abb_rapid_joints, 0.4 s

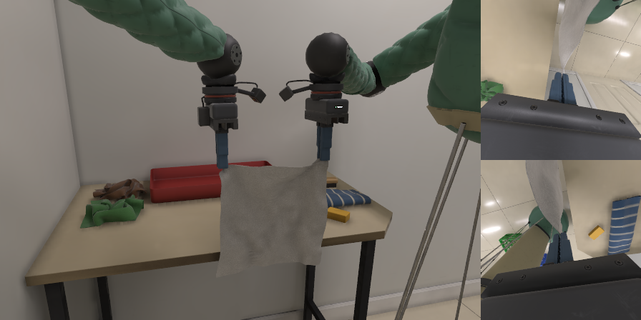R joints 62 18 -92 133 64 -97 51, 368 100 224, -5 3 -100, 88 -46 -6, 2. L joints 95 66 -123 138 72 -72 -44, 473 298 222, -6 3 -100, -88 46 6, 2. Torso joints 867. Base. Camera -55 697 417, 73 -62 -28, -65 -76 0
T_ROB_R: MoveAbsJ [61.7,18.5,-92.4,133.2,64.2,-97.2,50.7], vmax, fine, tool0;
T_ROB_R: g_MoveTo 1.7;
T_ROB_L: MoveAbsJ [95.5,66.3,-123.3,137.7,72.1,-72.1,-44.1], vmax, fine, tool0;
T_ROB_L: g_MoveTo 1.7;
Set_torso [866.9];
Set_base [0.0,0.0,0.0];

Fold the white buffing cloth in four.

T_ROB_R: MoveAbsJ [59.2,18.8,-96.9,130.5,57.4,-95.3,49.4], vmax, fine, tool0;
T_ROB_R: g_MoveTo 0.0;
T_ROB_L: MoveAbsJ [88.9,65.8,-123.6,135.2,64.2,-67.7,-43.2], vmax, fine, tool0;
T_ROB_L: g_MoveTo 0.0;
Set_torso [865.5];
